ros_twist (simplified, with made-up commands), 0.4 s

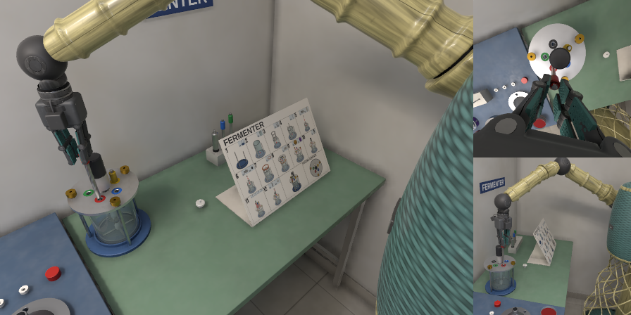R 877 110 349, 0 0 -100, -78 -63 0, 18. Base. Camera 208 408 784, 46 -66 -59, -83 -56 -2

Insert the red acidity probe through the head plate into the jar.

twist: {linear: {x: -0.001, y: 0.000, z: -0.033}, angular: {x: 0.00, y: 0.00, z: 0.00}}
gripper: {position: 0.000}
cmd_vel: {linear: {x: 0.000, y: 0.000}, angular: {z: 0.000}}
